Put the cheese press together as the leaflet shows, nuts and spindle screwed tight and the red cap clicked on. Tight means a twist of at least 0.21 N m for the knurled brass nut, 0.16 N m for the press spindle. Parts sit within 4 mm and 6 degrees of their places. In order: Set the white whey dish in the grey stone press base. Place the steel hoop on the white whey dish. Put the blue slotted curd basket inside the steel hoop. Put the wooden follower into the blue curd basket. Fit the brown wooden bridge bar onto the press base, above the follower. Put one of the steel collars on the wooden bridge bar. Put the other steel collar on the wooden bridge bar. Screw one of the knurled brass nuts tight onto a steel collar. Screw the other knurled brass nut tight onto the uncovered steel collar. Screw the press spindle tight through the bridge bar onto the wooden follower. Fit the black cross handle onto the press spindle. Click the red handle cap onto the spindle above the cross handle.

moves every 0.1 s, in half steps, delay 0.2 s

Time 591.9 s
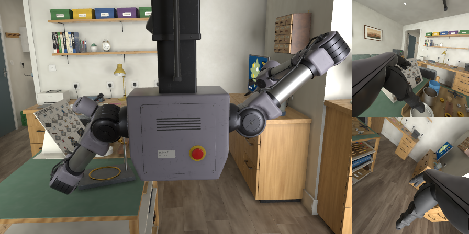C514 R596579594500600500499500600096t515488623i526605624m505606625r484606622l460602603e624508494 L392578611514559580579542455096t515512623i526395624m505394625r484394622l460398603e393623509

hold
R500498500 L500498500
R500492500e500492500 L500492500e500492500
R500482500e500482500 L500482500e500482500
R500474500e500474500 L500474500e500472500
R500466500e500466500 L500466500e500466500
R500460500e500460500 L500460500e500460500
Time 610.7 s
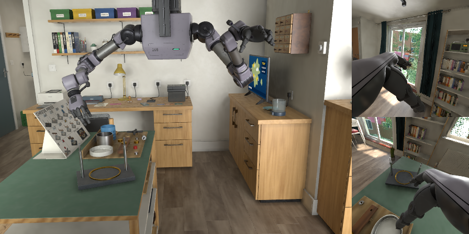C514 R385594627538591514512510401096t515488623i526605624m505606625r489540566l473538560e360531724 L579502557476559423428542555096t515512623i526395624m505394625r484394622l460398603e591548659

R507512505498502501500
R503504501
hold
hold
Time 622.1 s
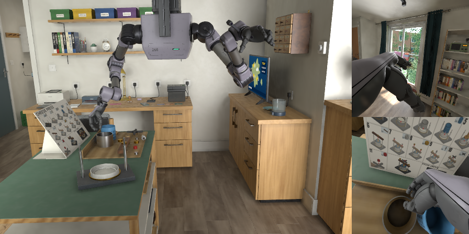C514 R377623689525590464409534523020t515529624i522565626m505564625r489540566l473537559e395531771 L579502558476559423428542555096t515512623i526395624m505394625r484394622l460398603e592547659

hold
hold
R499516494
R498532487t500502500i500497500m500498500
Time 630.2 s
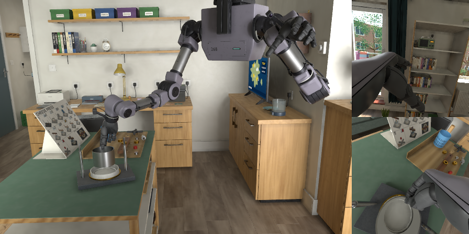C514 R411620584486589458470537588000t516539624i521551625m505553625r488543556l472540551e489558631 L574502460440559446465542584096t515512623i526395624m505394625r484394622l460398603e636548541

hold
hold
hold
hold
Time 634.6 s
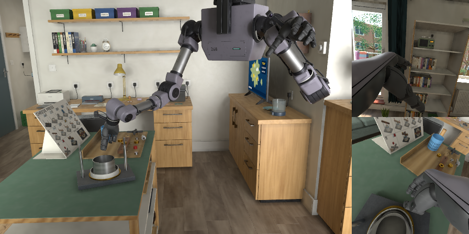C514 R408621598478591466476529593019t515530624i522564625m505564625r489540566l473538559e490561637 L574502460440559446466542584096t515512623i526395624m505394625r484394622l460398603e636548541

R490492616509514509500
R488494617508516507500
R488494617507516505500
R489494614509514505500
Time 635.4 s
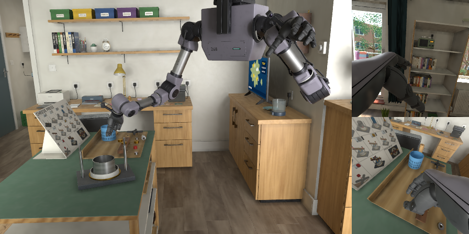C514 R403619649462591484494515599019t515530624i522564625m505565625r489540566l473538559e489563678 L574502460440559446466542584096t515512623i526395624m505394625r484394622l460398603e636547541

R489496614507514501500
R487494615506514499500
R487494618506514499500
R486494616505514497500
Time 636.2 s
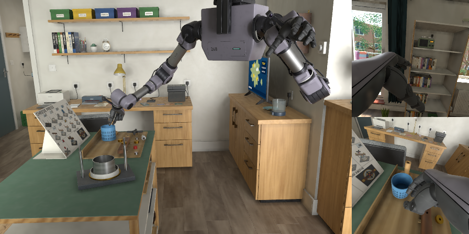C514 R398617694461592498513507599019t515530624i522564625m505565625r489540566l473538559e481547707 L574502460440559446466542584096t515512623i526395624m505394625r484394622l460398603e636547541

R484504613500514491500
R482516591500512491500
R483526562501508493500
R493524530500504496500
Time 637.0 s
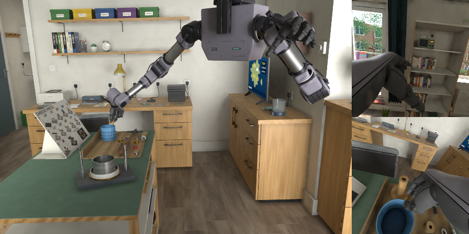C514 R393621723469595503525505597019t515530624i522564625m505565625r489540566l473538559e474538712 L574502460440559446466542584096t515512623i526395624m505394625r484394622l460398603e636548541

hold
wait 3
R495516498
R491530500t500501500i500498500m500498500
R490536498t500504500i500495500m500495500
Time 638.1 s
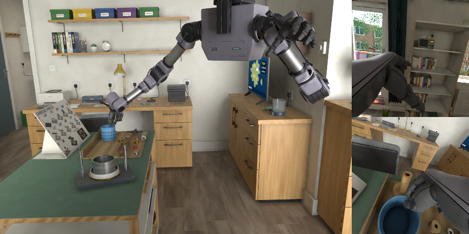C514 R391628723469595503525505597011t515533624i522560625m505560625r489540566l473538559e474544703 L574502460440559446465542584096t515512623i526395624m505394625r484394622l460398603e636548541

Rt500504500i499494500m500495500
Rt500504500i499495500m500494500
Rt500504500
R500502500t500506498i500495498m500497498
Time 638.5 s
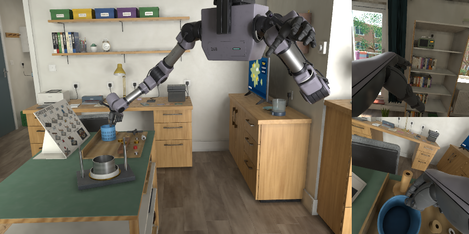C514 R391628723469595503525505597001t515538624i521554626m505554626r489540566l473538559e474545702 L574502460440559446466542584096t515512623i526395624m505394625r484394622l460398603e636548541

Rt502519492i499489495m500492494r500500498l500500498
Rt504531484i499484492m500487491r500500497
R501496497t505533482i499483491m500486491r500500497l500500497
R501478488500498500500t505532483i499482492m500485492r500500497
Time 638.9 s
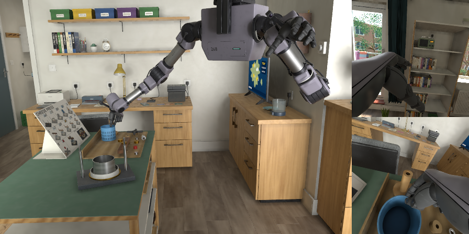C514 R391628723469595503525505597000t515540624i521552625m505551624r489540564l473538558e474545702 L574502460440559446466542584096t515512623i526395624m505394625r484394622l460398603e636548541

R501462475500492500500r500500497l500500498
R505458442500484500500r500500497l500500498
R510468411499480498500i498481491m500485491r500501497l500500498
R511474390499478498500
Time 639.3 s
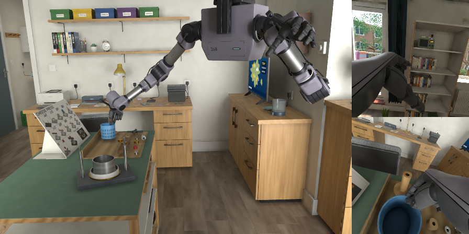C514 R391623720468595502521505598000t515540624i521552626m505551625r489540561l473538555e474543706 L574502460440559446466542584096t515512623i526395624m505394625r484394622l460398603e636548541

R510476388500478500500r500501498l500501498
R510476388500476500500
R512478387500476500500r500501498l500501498
R511480390498476501500
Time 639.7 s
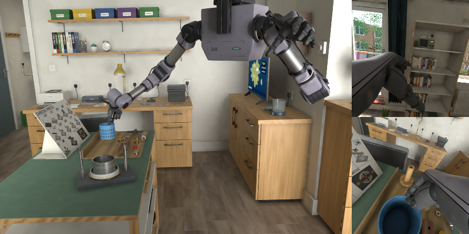C514 R394617695469595497504504600000t515540624i521552626m505551625r488542557l473538553e478545707 L574502460440559446465542584096t515512623i526395624m505394625r484394622l460398603e636548541

R511480390498478501500
R511480390499478498500r500501499l500501499
R511480390500478500500
R512482387500476500500
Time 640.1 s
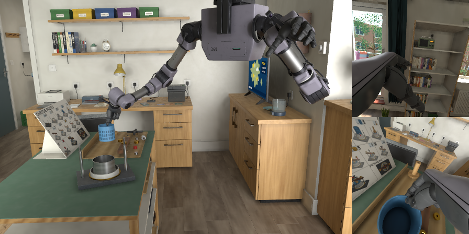C514 R396613675469595492490505599000t515540624i521552626m505551625r488542556l473539551e480551700 L574502460440559446465542584096t515512623i526395624m505394625r484394622l460398603e636548541

R511482390500478500500
R511480390498478501500
R510480388498476501500
R511482390500476500500
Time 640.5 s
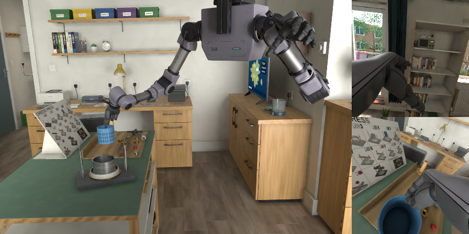C514 R399609650471595487472505596000t515540624i521552626m505551625r488543555l472540551e485561682 L574502460440559446465542584096t515512623i526395624m505394625r484394622l460398603e636548541

R510482388500476500500
R511482390498478501500
R511482390498478501500
R511482390500478500500
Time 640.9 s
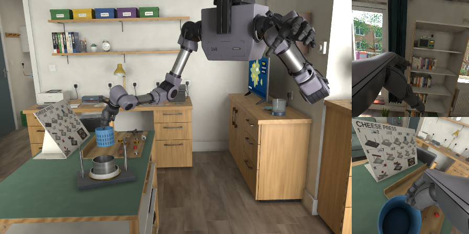C514 R401605630474595483458504591000t515540624i521552626m505551625r488543555l472540551e488564668 L574502460440559446465542584096t515512623i526395624m505394625r484394622l460398603e636548541

R511482390500478500500
R511484390500478500500
R511484390498476501500
R510486388498476501500
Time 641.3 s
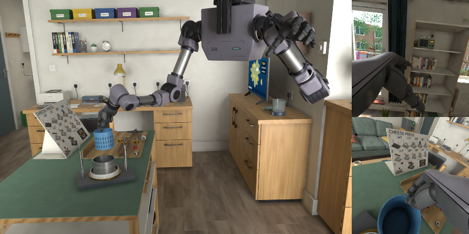C514 R404602607477595479445504583000t515540624i521552626m505551625r488543555l472540551e491565650 L574502460440559446465542584096t515512623i526395624m505394625r484394622l460398603e636548541

R509492395498478501500
R507508414500482500500
R506522444500486500500
R505520473498490501500m500486492l500501500
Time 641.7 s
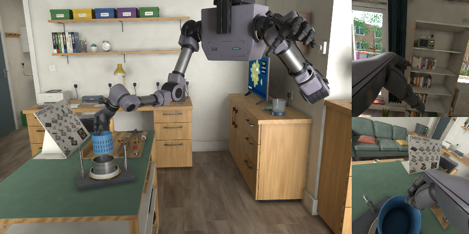C514 R406600583480595476431504572000t515540624i521552626m505551625r488543555l472540551e494560631 L574502460440559446465542584096t515512623i526395624m505394625r484394622l460398603e636548541

hold
hold
hold
hold
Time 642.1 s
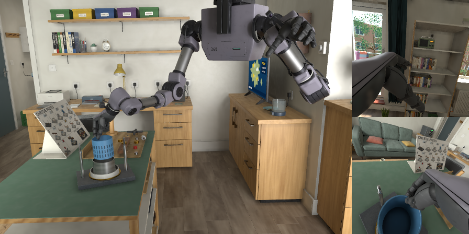C514 R407603579481595475428504569000t515540624i521552626m505551625r488543555l472540551e494560630 L574502460440559446466542584096t515512623i526395624m505394625r484394622l460398603e636548541

hold
R499500503
hold
hold
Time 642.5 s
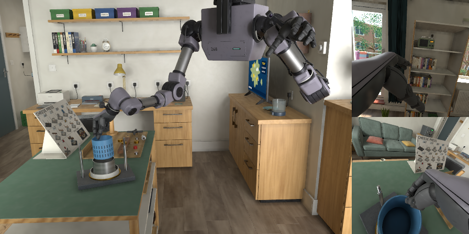C514 R407603579481595474428504569000t515540624i521552626m505551625r488543555l472541551e494560630 L574502460440559446466542584096t515512623i526395624m505394625r484394622l460398603e636548541

hold
R496508502496502495500
R493516504492502493500
R493520504
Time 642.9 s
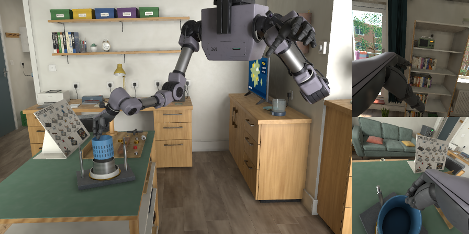C514 R407603580482595473428506569000t515540624i521552626m505551625r488543555l472541551e494560630 L574502460440559446466542584096t515512623i526395624m505394625r484394622l460398603e636548541

R496518502
R499512503
R495506504
R497502504501500502500
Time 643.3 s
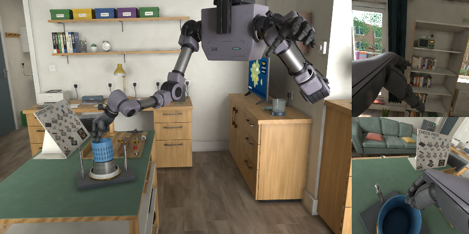C514 R406607580484594471429509569000t515540624i521552626m505551625r488543555l472541551e493560631 L574502460440559446466542584096t515512623i526395624m505394625r484394622l460398603e636548541

R503502496504500505500
R507504492508500507500
R509506491508500507500
R505504496505500506500
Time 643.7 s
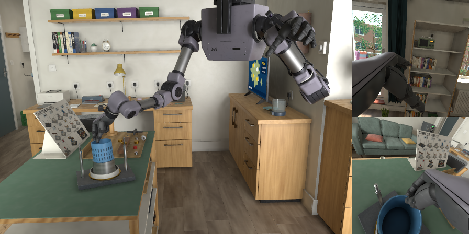C514 R406608580482595473428506570000t515540624i521552626m505551625r488543555l472541551e493560631 L574502460440559446466542584096t515512623i526395624m505394625r484394622l460398603e636548541

hold
hold
hold
R502520499
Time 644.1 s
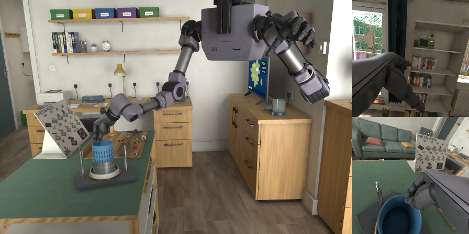C514 R406608579478595476428501570000t515540624i521552626m505551625r488543555l472541551e495560629 L574502460440559446466542584096t515512623i526395624m505394625r484394622l460398603e636548541

R502542499
R504560498
R500558500
R500548500
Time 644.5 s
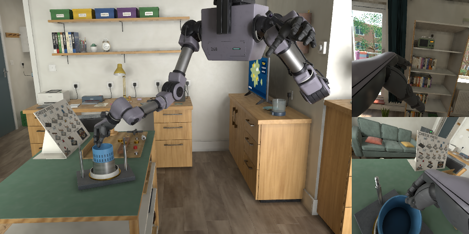C514 R407616579478595476428501570000t515540624i521552626m505551625r488543555l472541551e494559628 L574502460440559446466542584096t515512623i526395624m505394625r484394622l460398603e636548541

R501536502
R500518500
hold
Rt506532483i498481490m500487493
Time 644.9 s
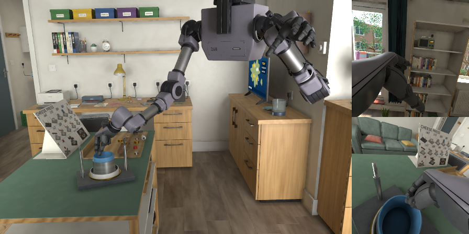C514 R407623579478595476428501570000t515540624i521552626m505551625r488543555l472541551e493558627 L574502460440559446466542584096t515512623i526395624m505394625r484394622l460398603e636548541

hold
Rt505525488i499485493m500490495
Rt501509497i500495498m500497498
Rt499500500i500501500m500501500
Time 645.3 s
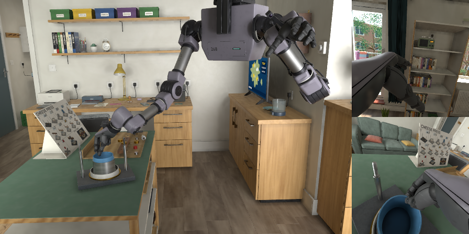C514 R406623579478595476428501570000t515540624i521552625m505551624r488543555l472541551e493558627 L574502460440559446466542584096t515512623i526395624m505394625r484394622l460398603e636548541

Rt499500500
Rt500500499i500501500m500501500
Rt500500499i500501500m500501500
Rt500498500i500503500m500504501
Rt500494500i501508500m500509501r500499503l500499502
Rt500490500i501509500m500514501r500497506l501498505
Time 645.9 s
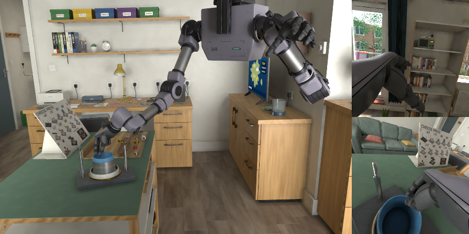C514 R407623579478595476428501570001t515537624i521555626m505552624r488543555l472541551e493558627 L574502460440559446466542584096t515512623i526395624m505394625r484394622l460398603e636548541

Rt500494500r500498507l501497506
R500498500501500502500t500498501m500503501r500499506l500498505
Rr500500504l500500503
Rm500498500r500500503l500500502
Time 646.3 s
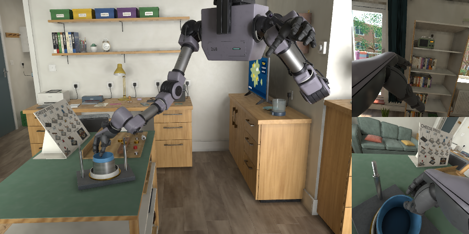C514 R407623579478595476428501570020t515529624i522563625m505565625r489541562l473538556e493558627 L574502460440559446466542584096t515512623i526395624m505394625r484394622l460398603e636548541

hold
Rl500500501
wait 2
R498480510500504500500
R497462526501508502500i500501500m500501500
R494464561500514504500t500496500i500504500m500504500
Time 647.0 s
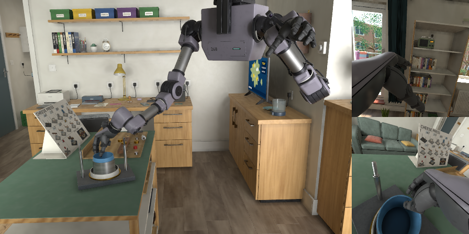C514 R407623579478595477428500570018t515530625i522563626m505563625r489541566l473538559e493558627 L574502460440559446466542584096t515512623i526395624m505394625r484394622l460398603e636548541

R495480594498518505500t500492500i501508500m500508500
R494488614499522507500t500490500i501510500m500510500
R492490615501522506500t500492500i501508500m500508500
R490490612500522504500
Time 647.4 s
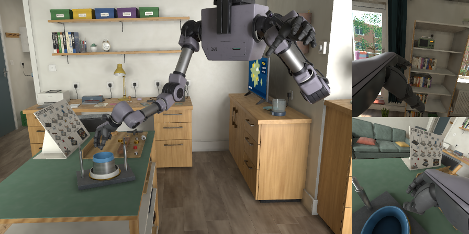C514 R406617591473594478435499576026t515526625i522568626m505568625r489541566l473538559e496563636 L574502460440559446466542584096t515512623i526395624m505394625r484394622l460398603e636547541

R489492614500522504500
R490492612500522504500
R492494611502520504500
R492494611502520504500
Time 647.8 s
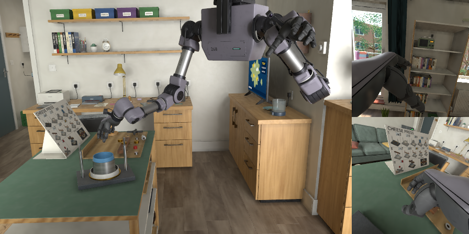C514 R403615617466592483449497586042t515518625i523576626m505576625r489541566l473538559e495567658 L574502460440559446466542584096t515512623i526395624m505394625r484394622l460398603e636547541

R491494614501522502500
R490492616501522502500
R489492614501522502500
R491494609499520503500
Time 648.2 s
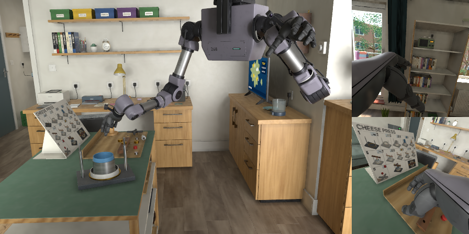C514 R401613641462592489463496593042t515518625i523576626m505576625r489541566l473538559e492565676 L574502460440559446466542584096t515512623i526395624m505394625r484394622l460398603e636547541

R491494609499520503500
R490494616501522502500
R489494614501522502500
R490494612501520502500
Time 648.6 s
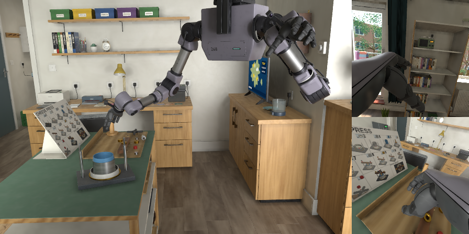C514 R399612661459591493475496597042t515518625i523576626m505576625r489541566l473538559e489561689 L574502460440559446466542584096t515512623i526395624m505394625r484394622l460398603e636547541

R491494614500520500500
R490494616500522500500
R488494613498522501500
R490494612498520501500
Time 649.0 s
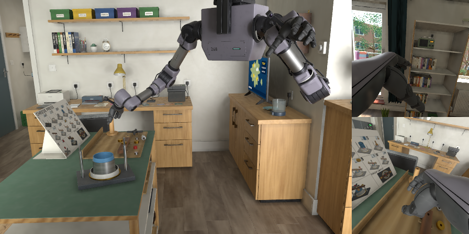C514 R397611687457590500491496600042t515518625i523576626m505576625r489541566l473538559e483546710 L574502460440559446466542584096t515512623i526395624m505394625r484394622l460398603e636547541

R488494613500520500500
R490496612499520498500
R489498610497520499500
R487498615497522499500
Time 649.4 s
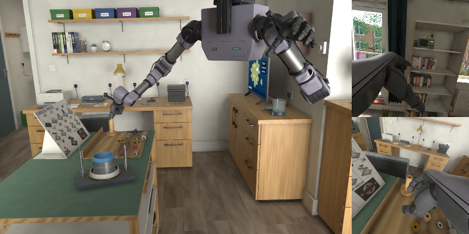C514 R394610708457590505504497600042t515518625i523576626m505576625r489541566l473538559e478535718 L574502460440559446466542584096t515512623i526395624m505394625r484394622l460398603e636547541

R487502609497520499500
R488514588497518499500
R487526560497514499500
R492524529
